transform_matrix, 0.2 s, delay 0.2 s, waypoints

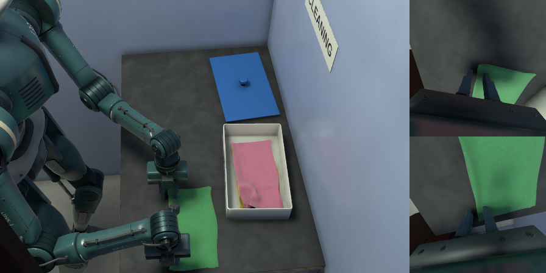R 446 -300 20, 0 2 -100, 100 9 0, 24. L 428 -100 21, -1 -15 -99, 100 9 -2, 24. Base. Camera 549 -780 1206, -2 60 -80, 100 3 0
right matrix: -0.090 0.996 0.000 0.446 0.996 0.090 0.021 -0.300 0.021 0.002 -1.000 0.020; gripper: 0.024
left matrix: -0.091 0.996 -0.010 0.428 0.985 0.089 -0.151 -0.100 -0.149 -0.024 -0.988 0.021; gripper: 0.024
base: 0.000 0.000 0.000

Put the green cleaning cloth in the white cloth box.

right matrix: -0.064 0.998 0.001 0.447 0.998 0.064 0.021 -0.300 0.021 0.002 -1.000 0.007
left matrix: -0.065 0.998 -0.014 0.429 0.987 0.063 -0.151 -0.101 -0.149 -0.024 -0.988 0.010
